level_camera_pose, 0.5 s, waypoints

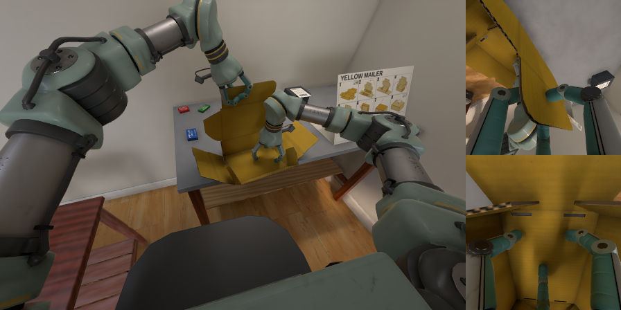R 144 484 461, 1 100 7, -14 7 -99, 77, tips 0 -47 147, 40 24 146, -41 23 147. L 24 258 501, 40 90 17, -38 0 93, 1, tips 0 12 131, 6 -3 129, -6 -3 128. Base. Camera 504, 0 73 69, 100 0 0
R536621365501600507486507401077t500500500i500500500m500500500 L506564375540590517462500593001t500500500i500500500m500500500 B500500500

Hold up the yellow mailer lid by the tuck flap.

R536624365500600508486508401063t500501500i490501501m503503501 L509566369540590516462500592004t500485488i483509484m517510484
